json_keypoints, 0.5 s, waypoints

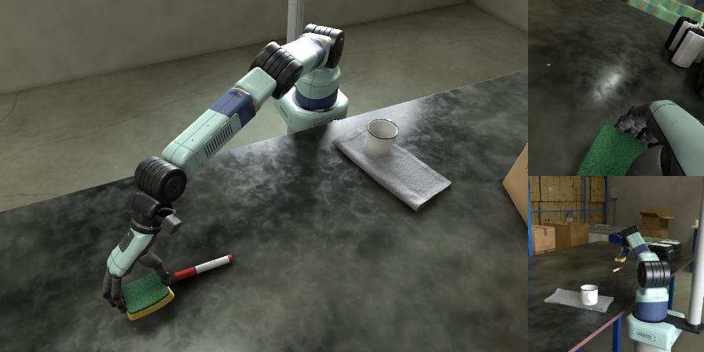R 568 -682 73, 34 7 -94, 21 -98 0, 76, tips 16 1 124, 21 92 126, 4 92 125, -12 90 122, -27 86 110. Camera 1011 -604 803, -64 27 -72, 38 92 0
{"arm": {"points": [527.8, -691.0, 185.3, 558.2, -635.1, 72.7, 578.1, -729.2, 72.5], "thumb": [15.5, 0.9, 124.4], "index": [20.7, 92.1, 125.7], "middle": [3.6, 92.0, 125.4], "ring": [-12.3, 89.7, 121.7], "little": [-26.7, 85.9, 110.1]}}

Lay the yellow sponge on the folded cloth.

{"arm": {"points": [525.1, -669.1, 197.1, 555.9, -619.6, 84.2, 574.4, -701.5, 84.5], "thumb": [15.4, 2.9, 124.2], "index": [21.7, 92.2, 125.6], "middle": [3.7, 90.1, 125.4], "ring": [-12.0, 87.1, 121.7], "little": [-27.6, 90.8, 108.8]}}
